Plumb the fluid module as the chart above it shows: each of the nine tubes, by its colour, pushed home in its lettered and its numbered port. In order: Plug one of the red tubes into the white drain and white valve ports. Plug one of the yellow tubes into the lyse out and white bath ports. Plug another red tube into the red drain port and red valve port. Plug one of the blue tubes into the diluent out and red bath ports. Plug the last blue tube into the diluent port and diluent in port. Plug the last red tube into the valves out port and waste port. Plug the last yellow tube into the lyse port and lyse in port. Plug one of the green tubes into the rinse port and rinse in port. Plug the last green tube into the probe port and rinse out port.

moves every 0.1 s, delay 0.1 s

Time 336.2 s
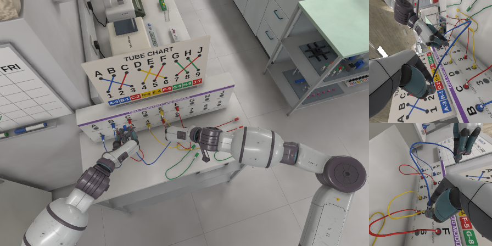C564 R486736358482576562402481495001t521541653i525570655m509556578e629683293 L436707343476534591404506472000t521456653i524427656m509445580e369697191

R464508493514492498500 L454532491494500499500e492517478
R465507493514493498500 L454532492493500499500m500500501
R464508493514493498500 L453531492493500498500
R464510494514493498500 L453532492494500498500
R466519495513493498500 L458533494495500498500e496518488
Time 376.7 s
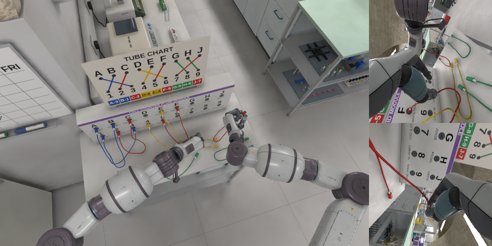C564 R573734380565532569432483572000t521543653i524572656m509555580e660708280 L510747352499581558411526462017t521468653i523416655m509446593e397711243

R495447499511478494500t502514496i502487496e530495472 L515498522481486486500
R495448500510478495500e528496472 L516500522481486486500
R496447501509478495500t502513496e527497472 L518499522482486486500
R496446501509479495500e521497476 L519499522483487487500
R496446502509480496500e518497479 L521499522484488488500
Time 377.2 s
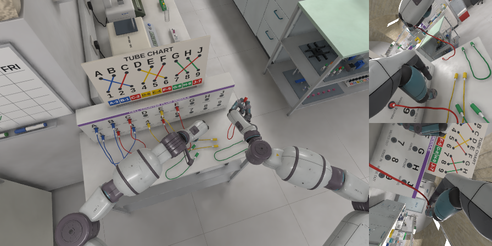C564 R569706380537513592410481539000t521544653i524572656m509555579e673706267 L519747362511595529431528433017t521468653i523416655m509446593e410712254

R496446502509481496500e513495483 L522500522485488488500
R496446503509481496500e510498487 L523500523485488488500
R496446503508481496500e508499490 L522502522484488488500
R495447504508481496500e504496494 L522502522484488488500
R496449504508482496500e501491496 L520502521485488489500
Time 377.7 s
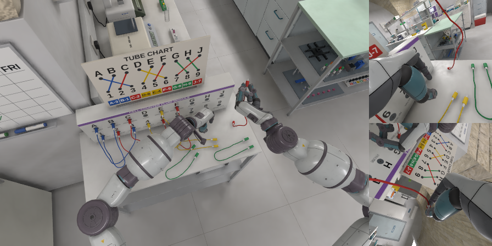C564 R566678382506497600401485506000t521544653i524572656m509555579e678703261 L532748372528596504452518414017t521468653i523416655m509446593e425714265

R497463503506487497500e500493498 L515500514490492492500
R499478502504492499500 L508500508495496496500
R499489501502495499500 L504500504498497498500
R499490501502496499500t502509498i501490497m500501499 L502500503498497498500
R499490501502497499500t501506499i500493498e499493499 L503500503498498498500
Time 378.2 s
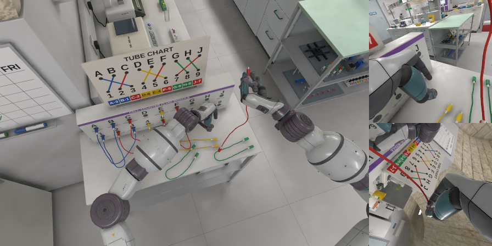C564 R564666382491490599401489490000t521544653i524572656m509556579e678699260 L537748376536593496462511408017t521468653i523416655m509446593e432716268

R499491501501497500500m500500501e498493500 L504500504498498498500
R499492501501497499500m500499502e499491498 L505501504498498498500
R500491501501497499500t502507498 L504501503497498498500
R500491500501497499500e499487496 L503500503497498498500
R499490500501497499500e499487496 L503500504497498498500
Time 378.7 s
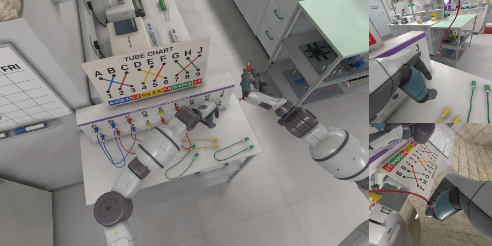C564 R564661383485488598402491484000t521543654i524572656m509555580e677694259 L539748378540592493465508407017t521468653i523416655m509446593e435716270

R499491500501497499500e498488497 L504500504498498498500
R500489502502497500500e497494501 L505501504497498498500
R499488502502497500500e497510508 L506501504497498497500
R498487502502496499500e497521513 L506500505496497497500
R499488502502495499500t500508498i501493498m500500501e496525515 L505501506496497497500
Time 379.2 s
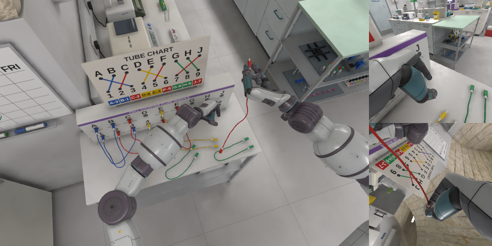C564 R563656383481486597403492479000t522543654i524572656m509555580e676692259 L541748379544589490468505405017t521468653i523416655m509446593e438717271

R499485501503495499500t500509497i501491497e495519513 L505500506496497497500
R499487500503495499500t500508498i501492498 L505502505496497497500
R498490499i501493498m500500499 L504500503497498498500
R499496500
Rt501507498
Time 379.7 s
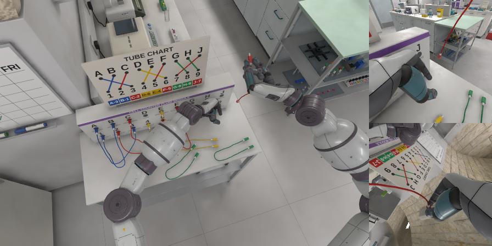C564 R562650383473483595404495472000t521544654i524572656m509555580e674701265 L544748382548587486473500404017t521468653i523416655m509446593e442718273

Rm500500501
R500500500
hold
hold
hold
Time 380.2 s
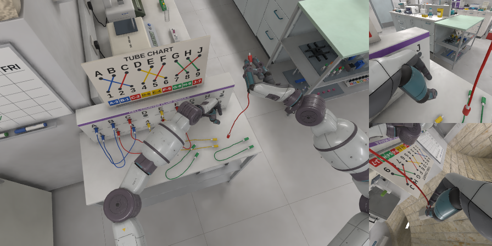C564 R562650383473483595404495472000t521544654i524572656m509555581e674701265 L544748382548587486473500404017t521468653i523416655m509446593e442718273

L500500500
hold
hold
L505501494
L513501485e494494497
